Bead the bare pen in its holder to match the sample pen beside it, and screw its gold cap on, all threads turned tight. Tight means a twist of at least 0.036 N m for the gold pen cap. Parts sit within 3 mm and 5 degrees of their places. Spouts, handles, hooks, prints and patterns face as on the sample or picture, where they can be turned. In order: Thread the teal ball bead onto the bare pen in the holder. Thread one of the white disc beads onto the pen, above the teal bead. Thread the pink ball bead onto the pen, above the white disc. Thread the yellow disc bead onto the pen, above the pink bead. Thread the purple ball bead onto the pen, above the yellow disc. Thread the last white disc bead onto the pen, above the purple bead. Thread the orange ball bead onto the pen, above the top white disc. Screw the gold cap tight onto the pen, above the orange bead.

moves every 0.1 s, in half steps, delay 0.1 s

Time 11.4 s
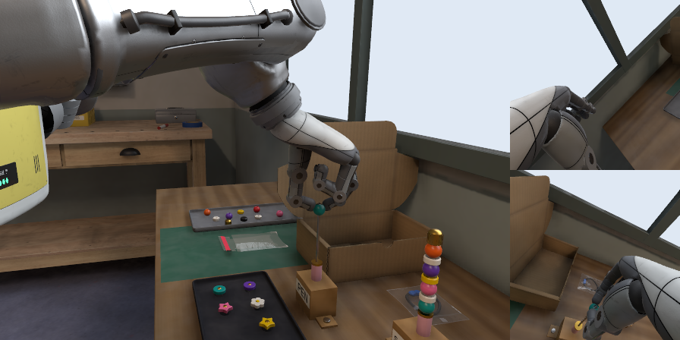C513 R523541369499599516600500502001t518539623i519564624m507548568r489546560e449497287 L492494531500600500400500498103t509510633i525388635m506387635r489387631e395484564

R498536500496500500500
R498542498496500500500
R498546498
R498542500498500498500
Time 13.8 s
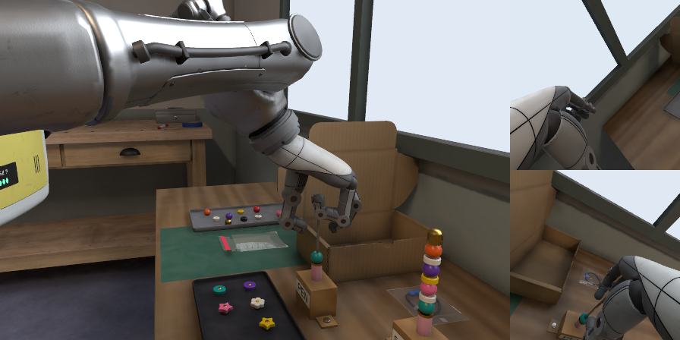C513 R523544369500599512600499502017t516528622i518574624m507547578r489544570e449495288 L492494531500600500400500498103t509510633i525388635m506387635r489387631e394483564

R487434509
R474454522
R453476543500504500500
R435492559500506500500
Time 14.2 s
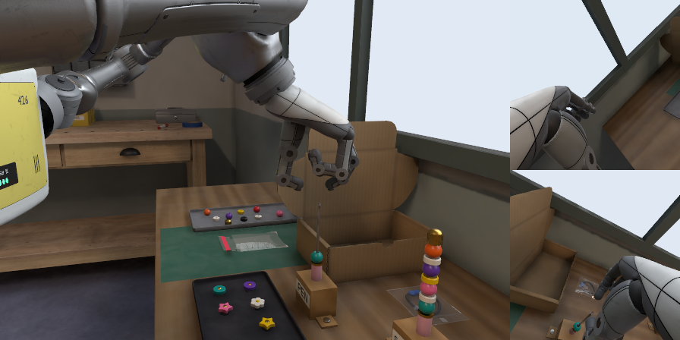C513 R520532372500599512600499502017t516528622i518574624m507547580r489544571e450490290 L492494531500600500400500498103t509510633i525388635m506387635r489387631e394483564

R423506570500508500500
R418514576500510502500
R418518580500512502500
R422520582500512502500
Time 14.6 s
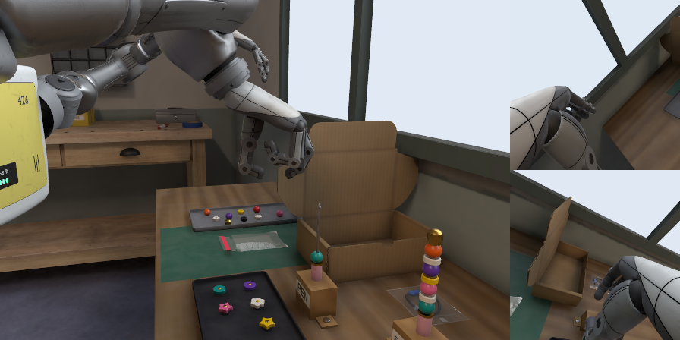C513 R504533387501599512600499495017t516528622i518574624m507547580r489544571e457488299 L492494531500600500400500498103t509510633i525388635m506387635r489387631e394483564

R427520587500512500500
R435520589500514500500
R447522596500516502500
R460524601500516502500
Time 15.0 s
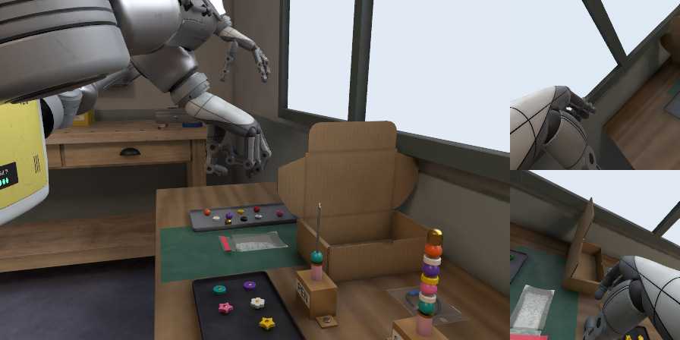C513 R490538405502599512599499485017t516528622i518574624m507547580r489544571e468487319 L492494531500600500400500498103t509510633i525388635m506387635r489387631e394483564

R480526605500514500500
R498526606500514500500
R518524604500512500500
R535526601500512500500
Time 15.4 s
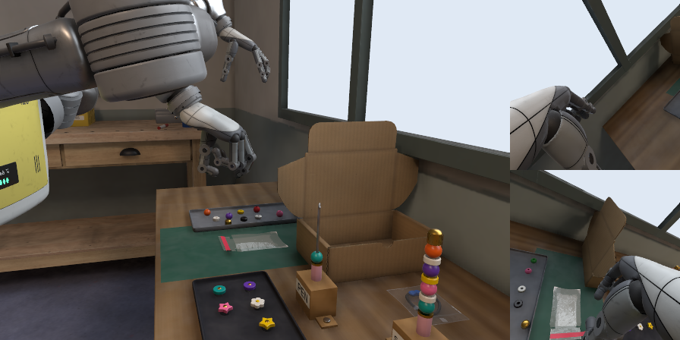C513 R488543427503599511597500475017t516528622i518574624m507547580r489544571e476489345 L492494531500600500400500498103t509510633i525388635m506387635r489387631e395483564

R545532596502510500500
R550540590502510498500
R546554580
R541568569
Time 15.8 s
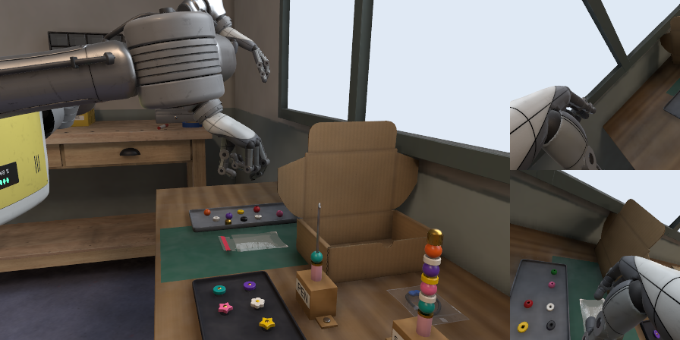C513 R497551447503599510595500468017t516528622i518574624m507547580r489544571e477494366 L492494531500600500400500498103t509510633i525388635m506387635r489387631e395483564

R529576546
R516576525
R507560509
R504538500
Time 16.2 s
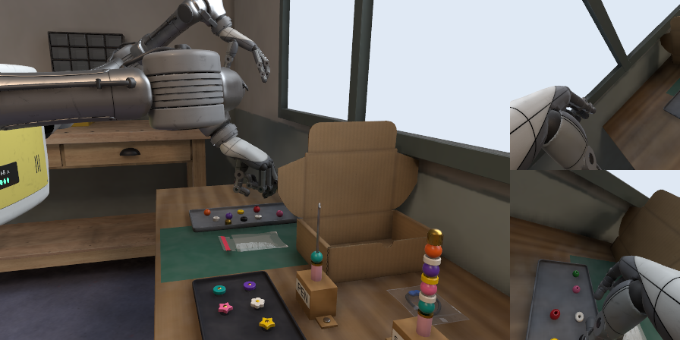C513 R502567456503599511595500468017t516528622i518574624m507547580r489544571e476503373 L492494531500600500400500498103t509510633i525388635m506387635r489387631e395483564

R500518496
hold
hold
hold
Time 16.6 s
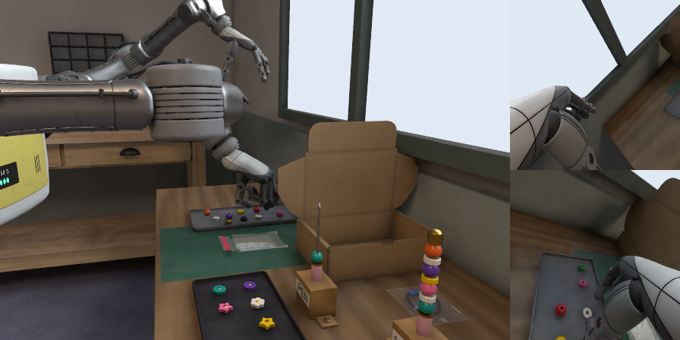C513 R502570456504599511595500468017t516528622i518574624m507547580r489544571e476505373 L492494531500600500400500498103t509510633i525388635m506387635r489387631e394483564

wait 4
R502510498t500503500i500496500
R502524500t501504500i501495500
R502528502t501504500i501495500
R500522500t501504500i501495500
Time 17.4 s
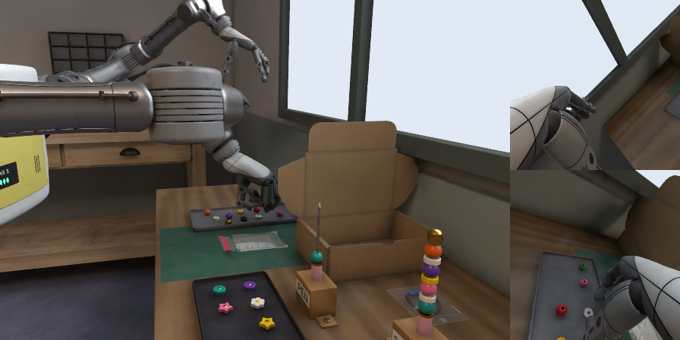C513 R503574457504599511595500468012t516530622i518570624m507547580r489544571e476507374 L492494531500600500400500498103t509510633i525388635m506387635r489387631e395483564

Rt501504500i500495500
R496502498t501504500i500495500
Rt501504500i500495500
R498498500t501504501i501495500
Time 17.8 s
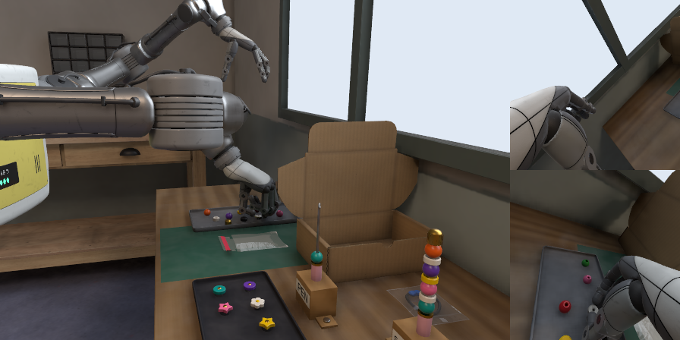C513 R503576457504599511595500468004t517535622i519564624m507547580r489544571e476508374 L492494531500600500400500498103t509510633i525388635m506387635r489387631e395483564

Rt501504501i501495500
Rt500501499i500498498
Rt500504498i500495497m500500498r500500498
Rt501507496i501492495m500500496r500500497
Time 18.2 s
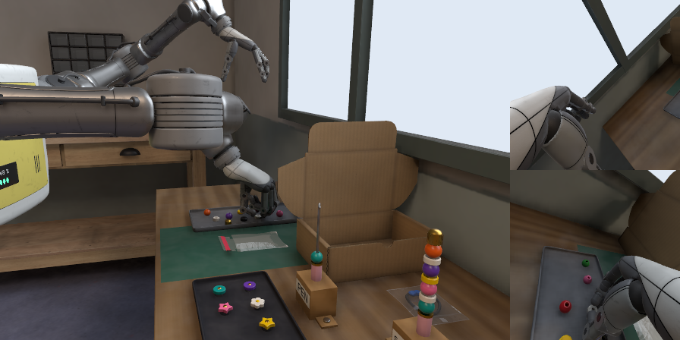C513 R503576457504599511595500468002t517536623i519562624m507547580r489544571e476508374 L492494531500600500400500498103t509510633i525388635m506387635r489387631e395483564

Rr500500497
R498496498t501509497m500500497r500500497
R498484498t501506498i501495498m500500497r500500497
R498468498t500504499i500497499m500500497r500500497e502494498
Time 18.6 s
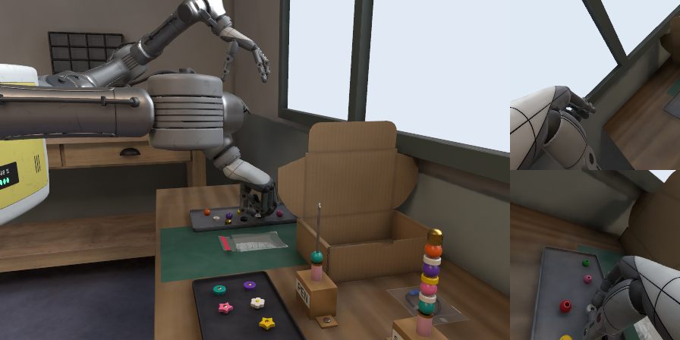C513 R503576457504599511595500468002t517536622i519561624m507547575r489544567e476507374 L492494531500600500400500498103t509510633i525388635m506387635r489387631e395483564

R496442494m500500497r500501497
R491424485m500501498
R482408471
R473406454500498500500t501504499i501495498
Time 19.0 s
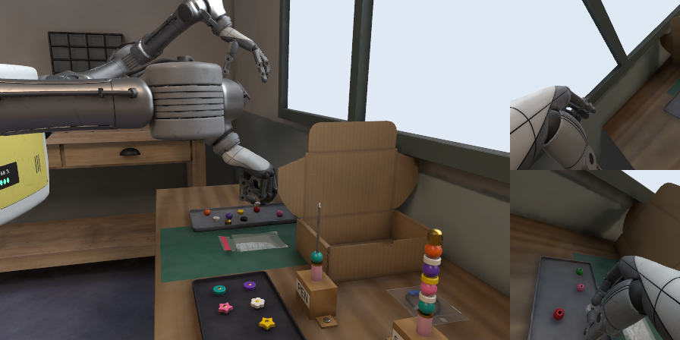C513 R502563455504599511595500468002t517536622i519562624m507548572r489545563e477499370 L492494531500600500400500498103t509510633i525388635m506387635r489387631e394483564

R465416435500496500500t500505499m500500499
R458432421500492502500t500506498i501494497m500500498r500501499
R452448410500490502500t501507498i501493497m500500497r500501498
R451460406500488502500t501508497r500501498e493480405
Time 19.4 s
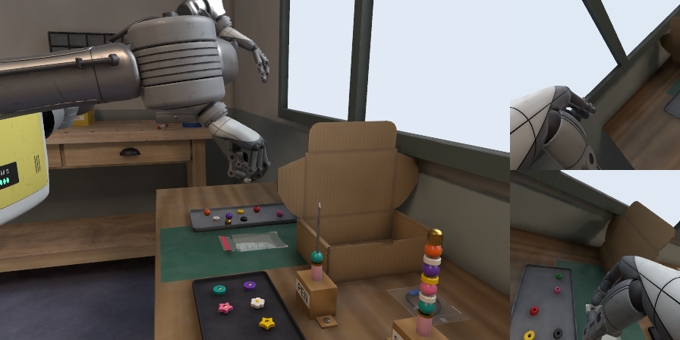C513 R495547442504599512596500472002t517536622i519562624m507548570r489546563e476490354 L492494531500600500400500498103t509510633i525388635m506387635r489387631e394483564

R455468400498488502500t501508497m500501498r500501498e490488397
R464472395498486502500t501508497i502492496
R482472390498486502500t501508497
R500472390498486502500
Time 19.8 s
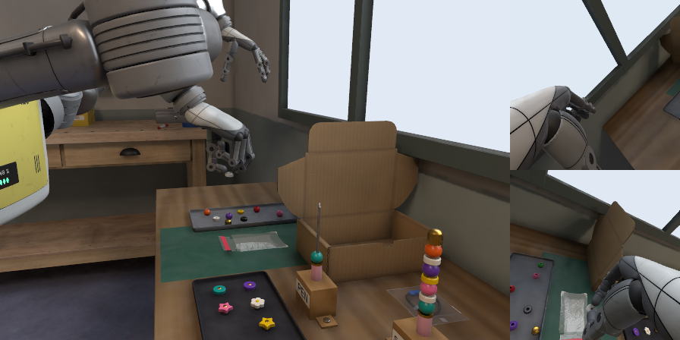C513 R487541422503599513598500481002t517537622i519562624m507549568r489547560e473487331 L492494531500600500400500498103t509510633i525388635m506387635r489387631e394483564

R522470391500486502500
R536472398500486500500
R551474404500486500500
R563476410500486500500
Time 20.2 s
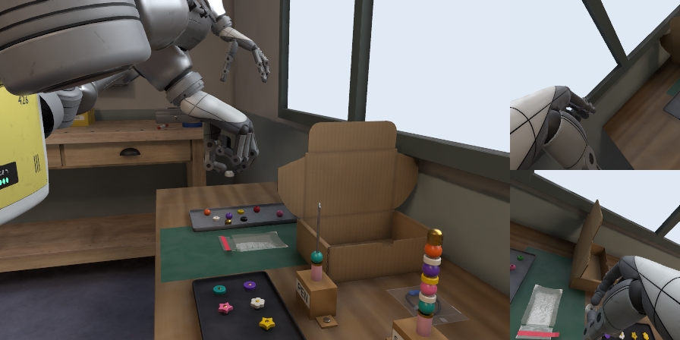C513 R492535400501599512600500491002t517537622i520562624m507549568r489547560e462486307 L492494531500600500400500498103t509510633i525388635m506387635r489387631e394483564

R572476415500488500500
R576478417500490500500
R578478420500492500500
R576480421500494500500
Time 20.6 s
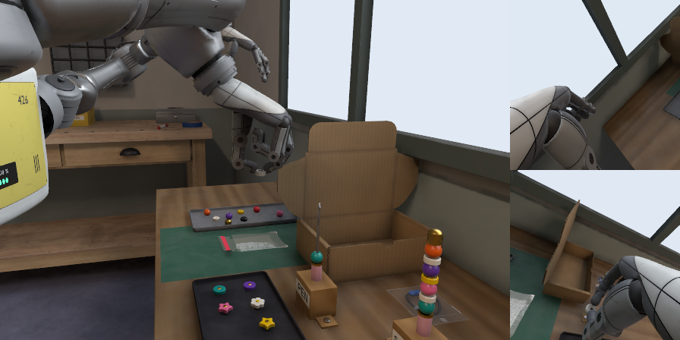C513 R507531383500599512600501499002t517537622i520562624m507549568r489547560e452488293 L492494531500600500400500498103t509510633i525388635m506387635r489387631e394483564

R567486429
R559492440500498498500
R539502459
R524508474
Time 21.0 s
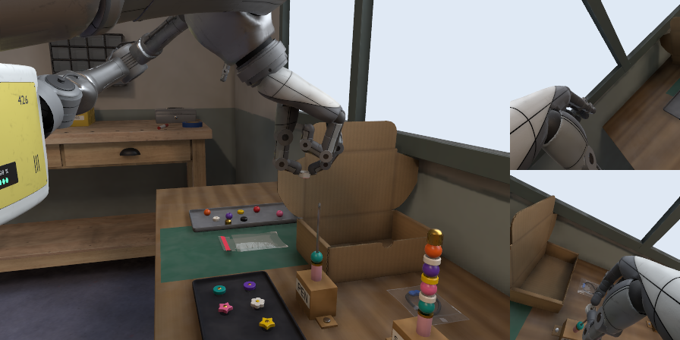C513 R521528370499599512600501502002t517537622i520562624m507549568r489547560e449490289 L492494531500600500400500498103t509510633i525388635m506387635r489387631e394483564

R509506489
hold
hold
hold
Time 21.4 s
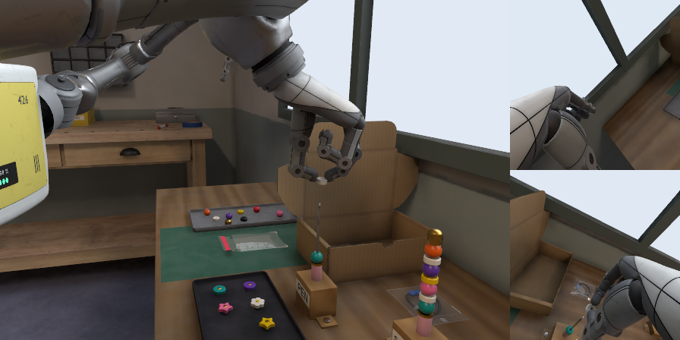C513 R523530368499599512600500502002t517537622i520562624m507549568r489547560e449490289 L492494531500600500400500498103t509510633i525388635m506387635r489387631e394483564

hold
hold
R496500500
hold
hold
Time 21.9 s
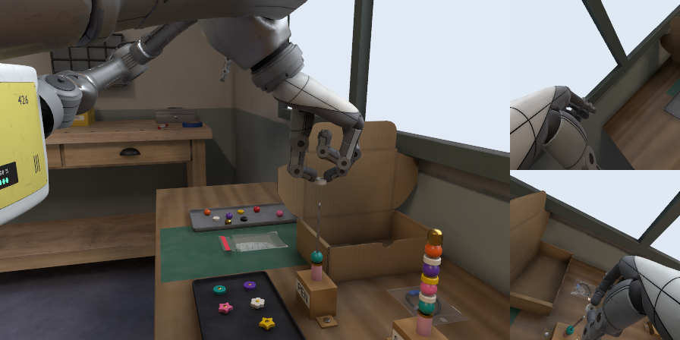C513 R523530368500599512600500502002t517537622i520562624m507549568r489547560e449490289 L492494531500600500400500498103t509510633i525388635m506387635r489387631e394483564

hold
R498510498
R500520498
R500528498
R498526498
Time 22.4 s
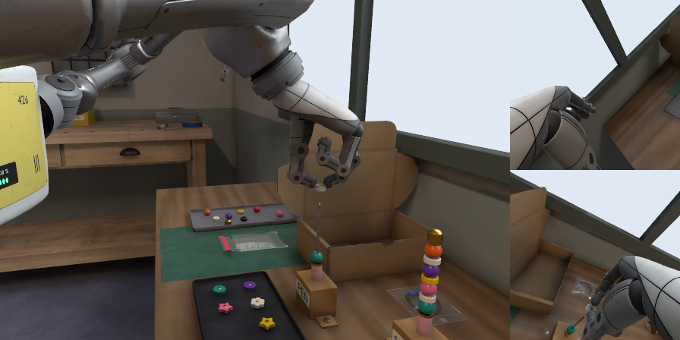C513 R524533368500599512600500502002t517537622i520562624m507549568r489547560e449492289 L492494531500600500400500498103t509510633i525388635m506387635r489387631e394483564

R498522498
R498518498
R498516498
R498516498
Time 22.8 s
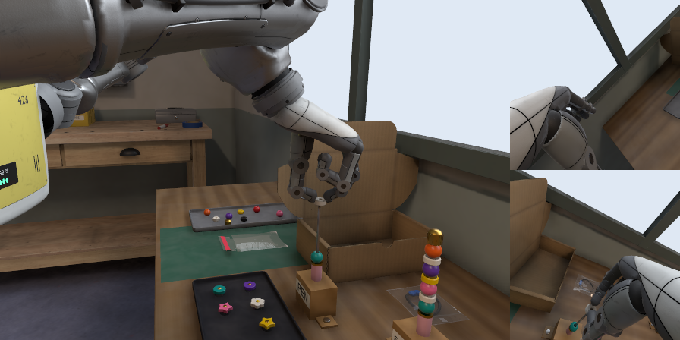C513 R524538368500599512600500502002t517537622i520562624m507549568r489547560e449494288 L492494531500600500400500498103t509510633i525388635m506387635r489387631e394483564

R498526498
R498538498
R498550498
R498556500
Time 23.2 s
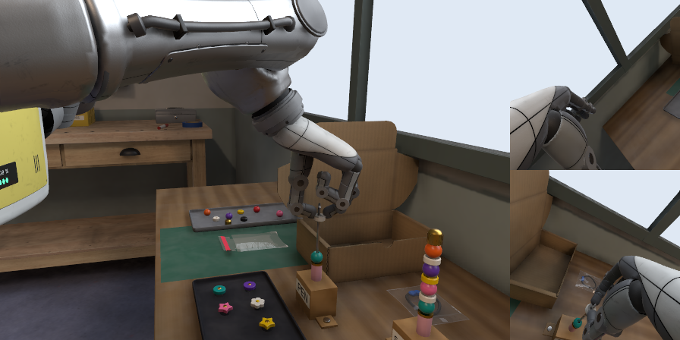C513 R524545367499599512600500502002t517537622i520562624m507549568r489547560e449497288 L492494531500600500400500498103t509510633i525388635m506387635r489387631e394483564

R496548500
R496536498
R498518498
hold
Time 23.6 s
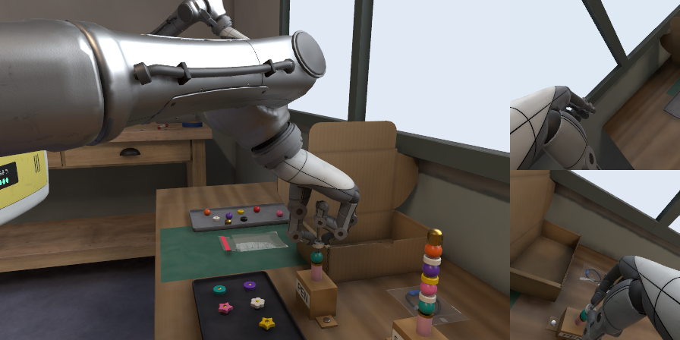C513 R523553367500599512600500502002t517537622i520562624m507549568r489547560e449501288 L492494531500600500400500498103t509510633i525388635m506387635r489387631e394483564

hold
hold
R498500500t501504499i500496498
R498504500t500499500i500499500
Ri500501500
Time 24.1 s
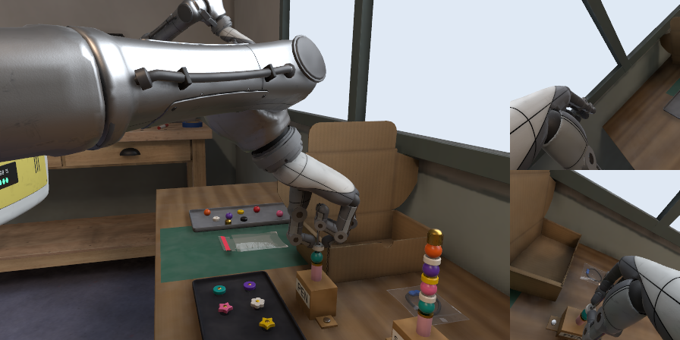C513 R524554368500599512600500502003t517537622i519562624m507549568r489547560e449501288 L492494531500600500400500498103t509510633i525388635m506387635r489387631e394483564

R498502498t500499500
Rt500498500i500503500m500500501r500499501
R498496498t499495500i499507500m500499506r500498505
R498492500t499492500i499510499m500498508r500499506
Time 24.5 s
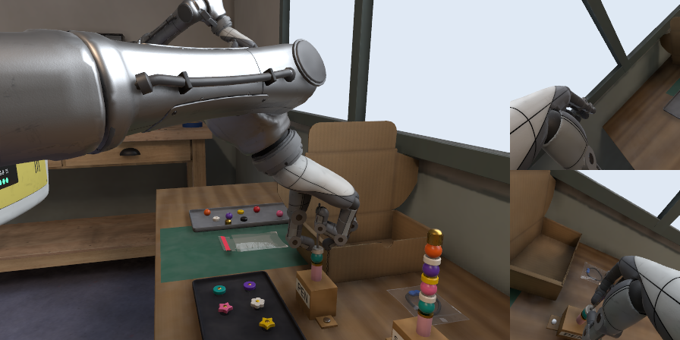C513 R524554367500599512600500502007t517534622i519565624m507548570r489546562e449501288 L492494531500600500400500498103t509510633i525388635m506387635r489387631e394483564

R498488500t498490500i498510499m500498508r500499506
R498480500t499494500m499500506r500499505
R498466498t500498500r500498504
R496442498m500500502r500499503
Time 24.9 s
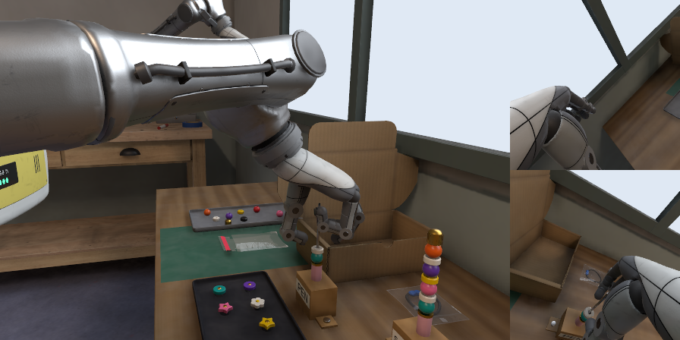C513 R524550368500599512600500502019t516526622i517575623m506547579r489544570e449500288 L492494531500600500400500498103t509510633i525388635m506387635r489387631e394483564

R496424498
R498418500m500500501
R494426502
R479446516
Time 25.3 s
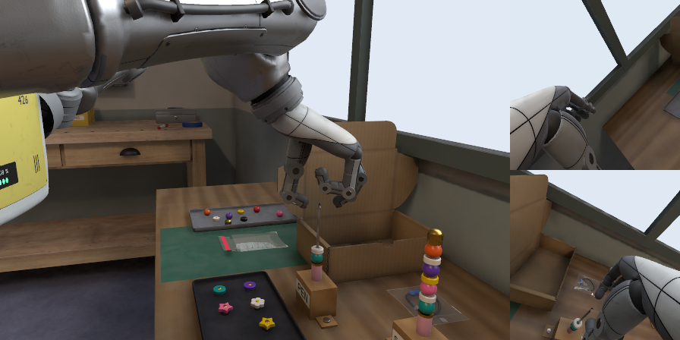C513 R523535368500599512600500502019t516526622i517575623m507547580r489543571e449493288 L492494531500600500400500498103t509510633i525388635m506387635r489387631e394483564

R461464533
R440480554500502500500
R425492567500504500500
R416502574500508500500
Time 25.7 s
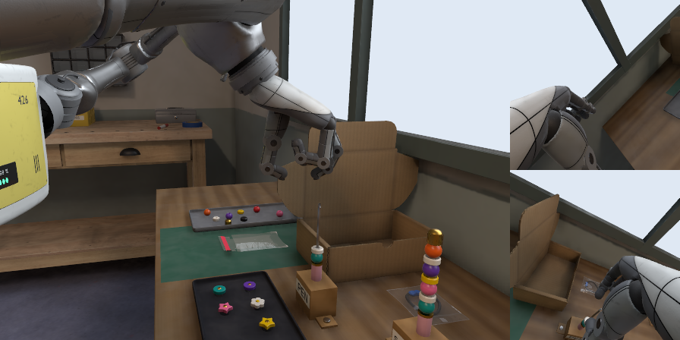C513 R512530378500599512600500500019t516526622i517575623m506547580r489543571e451489292 L492494531500600500400500498103t509510633i525388635m506387635r489387631e394483564

R414508578500510502500
R416510578500512502500
R422510582500514500500
R431512589500516500500e557480596
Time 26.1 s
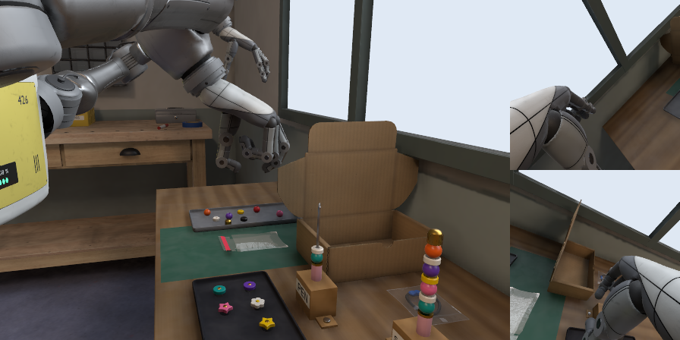C513 R496532394502599513600499491019t516526622i517575623m506547580r489543571e460486303 L492494531500600500400500498103t509510633i525388635m506387635r489387631e394483564

R441512596500516502500
R458512603500516502500
R476514607500516500500
R502514606500516500500
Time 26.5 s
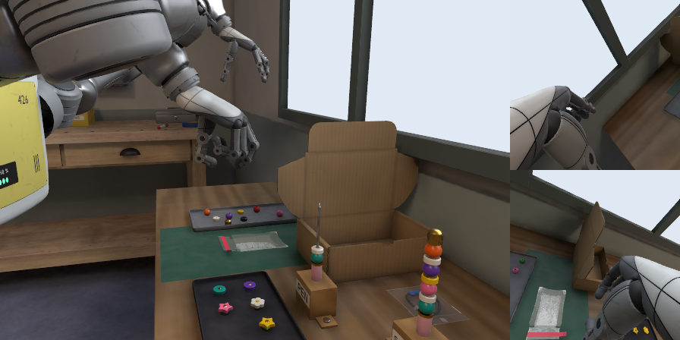C513 R487535415503599512598500480019t516526622i517575623m506547580r489543571e471483328 L492494531500600500400500498103t509510633i525388635m506387635r489387631e394483564

R524514604500518500500e525492626
R545514598500516500500e512482613
R560512591500516498500
R568516583502514498500
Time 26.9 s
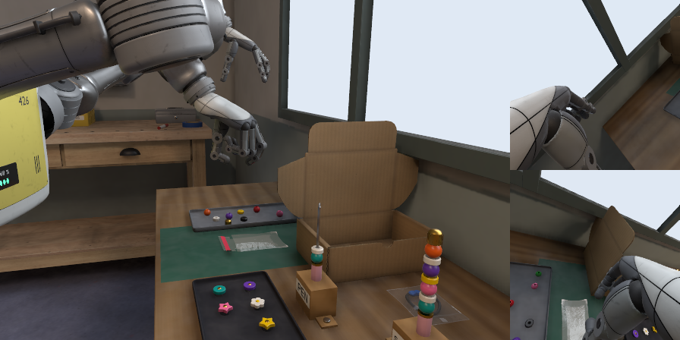C513 R495539436504599510595500468019t516526622i517575623m506547580r489543571e474481353 L492494531500600500400500498103t509510633i525388635m506387635r489387631e395483564

R570524579502512498500
R569540575502510498500
R563556569502510498500
R552576554
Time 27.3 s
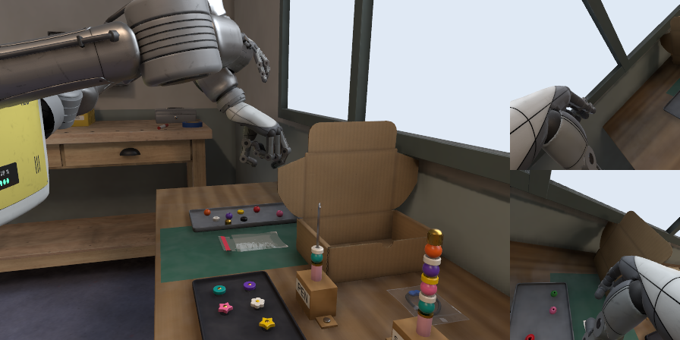C513 R509547453504599510592500460019t516526622i517575623m506547580r489543571e475488371 L492494531500600500400500498103t509510633i525388635m506387635r489387631e395483564

R539588539
R526590522
R515582511
R506564502
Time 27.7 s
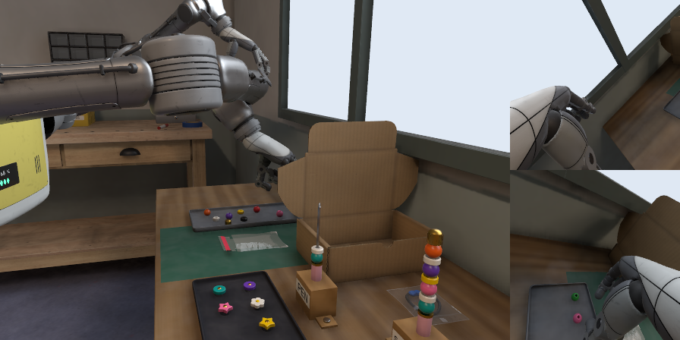C513 R515565459504599510591500459019t516526622i517575623m506547580r489543571e475498380 L492494531500600500400500498103t509510633i525388635m506387635r489387631e395483564

R500540498
R498518496
hold
hold
